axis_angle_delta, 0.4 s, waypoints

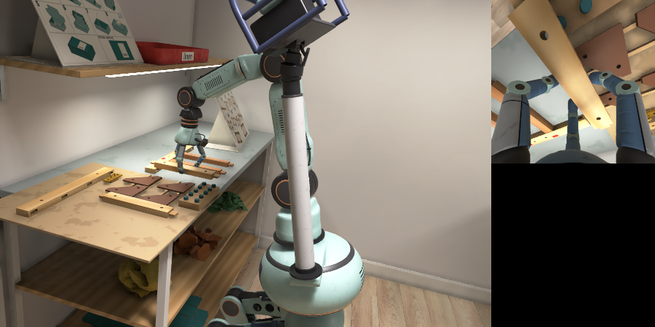R 378 -72 71, 0 1 -100, 86 50 1, 49, tips 0 -31 146, 32 18 147, -27 15 146. Base. Camera -146 1157 534, 23 -92 -31, -95 -28 12

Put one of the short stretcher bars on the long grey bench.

position: -0.6 -6.7 -2.2; rotation: -0.96 0.13 0.25 0.5; gripper: 3.4; thumb: 0.0 0.3 -0.1; index: -1.0 -0.6 -0.2; middle: 0.5 -0.1 -0.2
